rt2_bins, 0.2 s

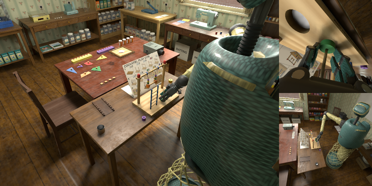R 573 -311 65, 51 29 -81, -50 87 -1, 45. Base. Camera -87 604 977, 56 -55 -62, -70 -72 0

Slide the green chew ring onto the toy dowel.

0 128 128 128 128 128 128 121 128 128 128
